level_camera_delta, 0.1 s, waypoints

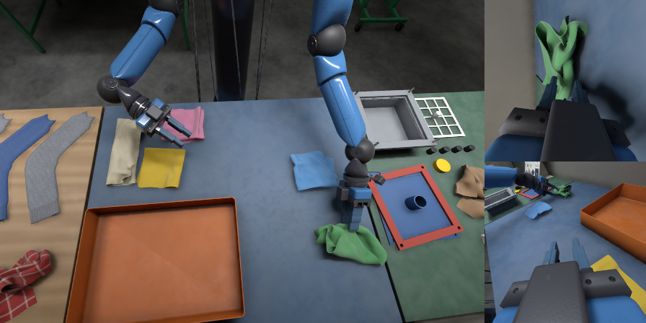R -141 569 308, 81 37 -44, -48 -1 -88, 29. L 369 670 85, 2 59 -81, -2 81 59, 32. Base. Camera 704, 5 92 39, 100 -6 0

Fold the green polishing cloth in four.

R500500500 L500500499 B500500500
